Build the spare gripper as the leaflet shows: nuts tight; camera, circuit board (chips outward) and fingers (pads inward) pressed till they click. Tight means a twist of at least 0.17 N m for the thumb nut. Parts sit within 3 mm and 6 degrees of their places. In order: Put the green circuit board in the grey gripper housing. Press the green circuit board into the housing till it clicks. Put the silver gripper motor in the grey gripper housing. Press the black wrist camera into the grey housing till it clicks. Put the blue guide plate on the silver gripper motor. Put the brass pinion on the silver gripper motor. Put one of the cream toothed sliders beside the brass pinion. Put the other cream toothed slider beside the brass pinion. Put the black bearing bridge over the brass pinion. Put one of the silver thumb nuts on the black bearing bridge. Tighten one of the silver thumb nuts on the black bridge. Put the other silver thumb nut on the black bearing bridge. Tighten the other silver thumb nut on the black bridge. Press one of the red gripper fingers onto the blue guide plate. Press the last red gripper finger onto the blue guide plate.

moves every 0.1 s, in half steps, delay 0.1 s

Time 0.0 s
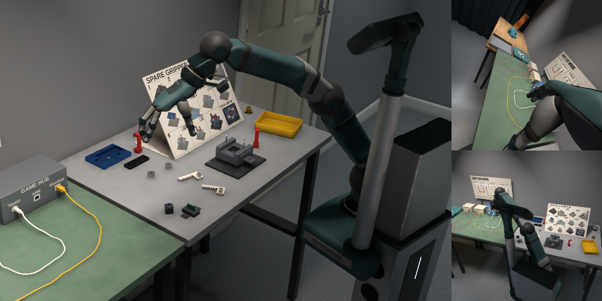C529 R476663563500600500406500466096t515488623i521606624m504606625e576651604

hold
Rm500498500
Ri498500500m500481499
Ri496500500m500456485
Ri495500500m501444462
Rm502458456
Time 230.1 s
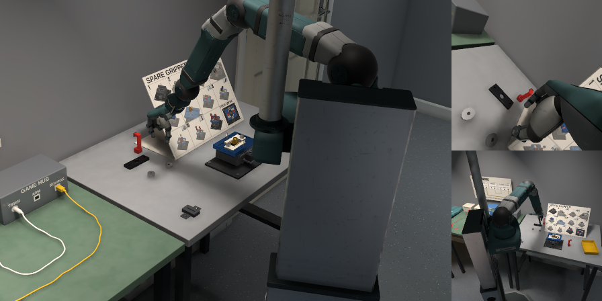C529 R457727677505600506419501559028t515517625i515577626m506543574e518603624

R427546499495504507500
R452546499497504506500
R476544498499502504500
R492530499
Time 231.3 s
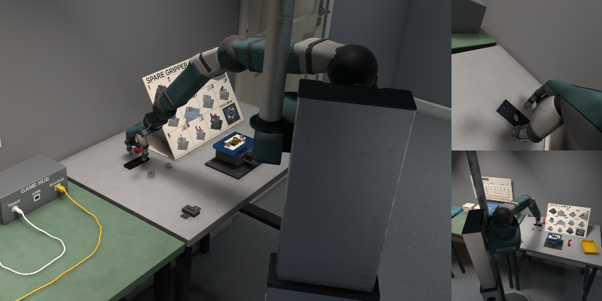C529 R440744676501600500422500562028t515517625i515577626m506543574e515631620

R500516500
R500506500500500500500
hold
Rt500507500i500495500
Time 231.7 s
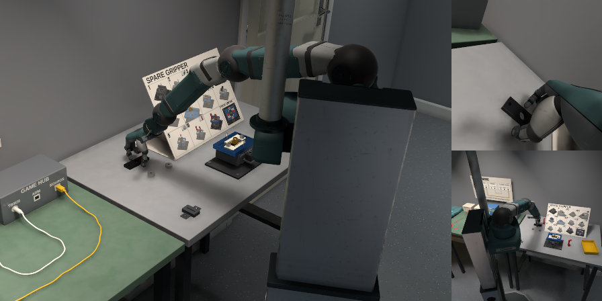C529 R440748675500600500422500563028t515517625i515577625m506543574e516636619

hold
Ri500495500
Rt500505500i500494500
Rt500505500
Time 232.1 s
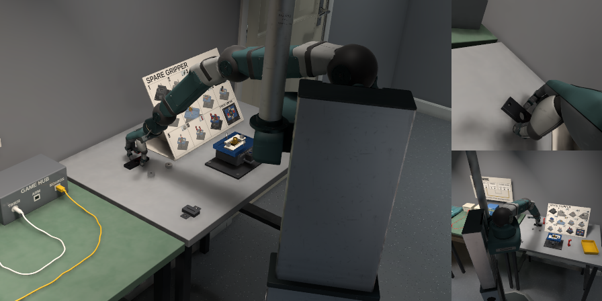C529 R440748675500600500422500563020t515523625i515573626m506543574e516636619

Rt500505500i500494500
Rt500505500i500494500
Rt500501500i500493500
Rt500504499i500495499
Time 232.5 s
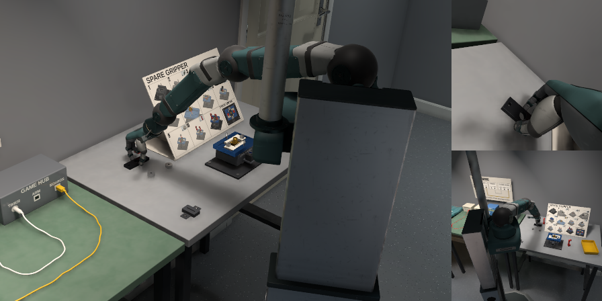C529 R440748675500600500422500563014t515526625i515569626m506543574e516636619

Rt501508498i501492498m500500497
Rt501510497i501492497
Rt501511497i501490497m500500497
Rm500500497
Rt500509498m500500497
